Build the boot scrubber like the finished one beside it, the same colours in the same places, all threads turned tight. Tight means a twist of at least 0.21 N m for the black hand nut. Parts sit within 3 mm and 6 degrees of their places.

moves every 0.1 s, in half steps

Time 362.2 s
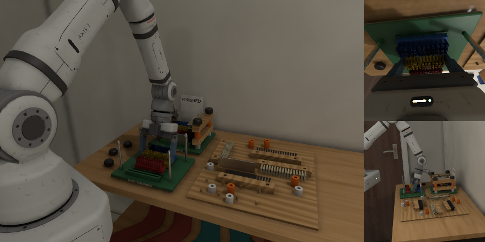C522 R473619444486594468591500459099e462483424

R500516500
hold
hold
R500506500
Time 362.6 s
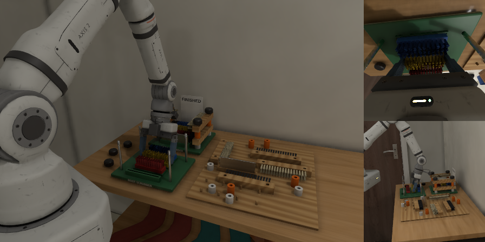C522 R473620444486594468591500459099e461483423

R500496500
R500488500
R498484499
hold
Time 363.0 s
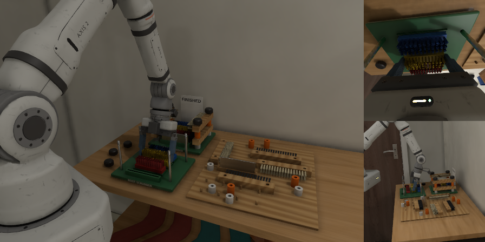C522 R473617444486594469591500459099e461481422

R499496502
hold
hold
R499506497498500504500
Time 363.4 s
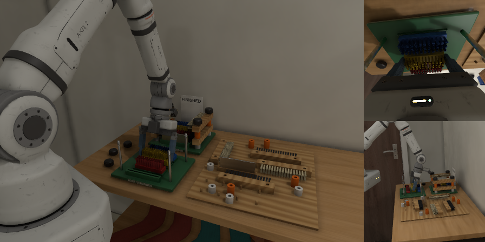C522 R473617444486594469591500459099e460480422

R499512497497500507500
R500512500498500506500
R500512500
R501512498
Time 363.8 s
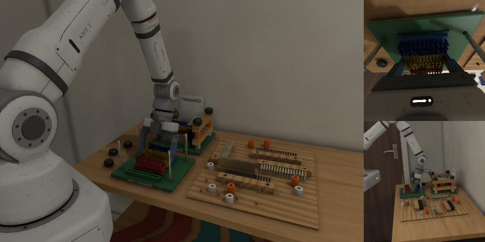C522 R473618444481593468591504459099e462483423

R501514498
R503514497499500493500
R505512498498500490500
R505512498500500489500
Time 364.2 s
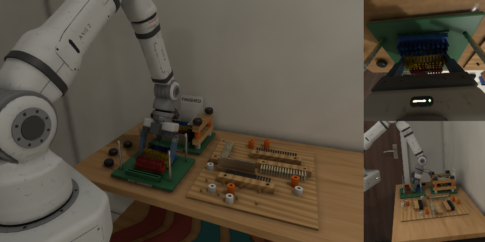C522 R473619444481593468591504459099e463483423

R506514501503500488500
R504516500508500486500
R504518500511500485500
R503520499507500488500
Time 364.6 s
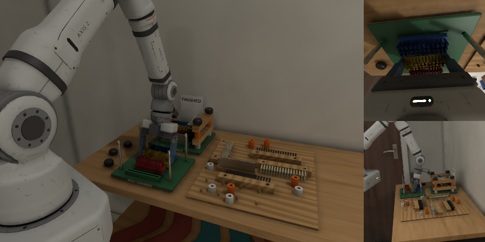C522 R473619444485595474591503459099e462481422

R501522498
hold
hold
R501510498497500497500
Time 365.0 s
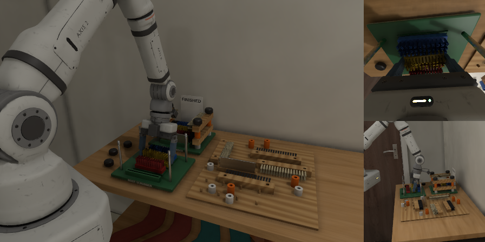C522 R473619444486596474591502460099e461480422

R500500500493500497500
R500492500492500499500
R498486499493500501500
hold
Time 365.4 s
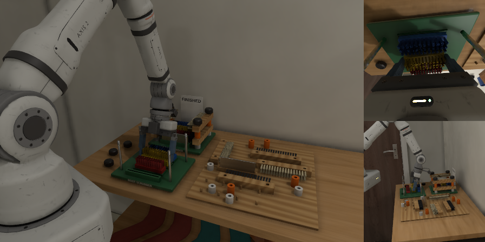C522 R473617444486594470591500460099e461481422

R500496500
hold
hold
R501500498499500502500
R500502500498498506500
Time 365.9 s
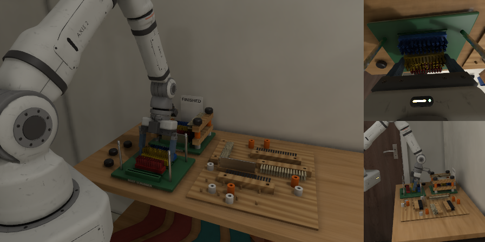C522 R473617444486594469591500460099e461480422

R500504500
R500508500
R500506500
R503506499500500500500
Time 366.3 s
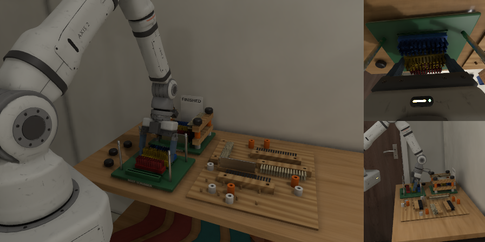C522 R473618444485593468592501460099e461482423

R504508500500500500500
R504506500501500498500
R504506502503500497500
R504504502506500496500
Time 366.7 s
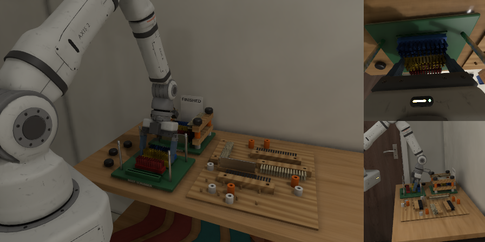C522 R474619445486593468592500460099e461482423

R502504501511500494500
R502506501514500493500
R500506500
R500508500503498497500
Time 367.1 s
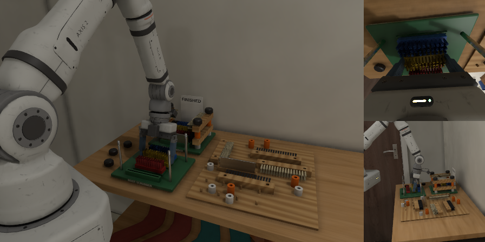C522 R474620444489596475591500460099e461480422

hold
hold
R500506500
hold
R500506500501500503511
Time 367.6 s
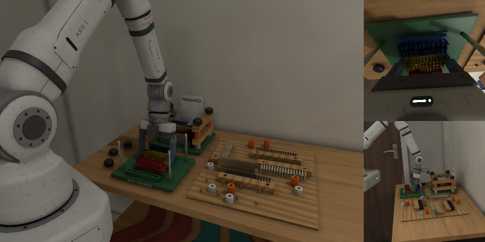C522 R474620444491596474592498460099e460480422

hold
R500504500
hold
hold
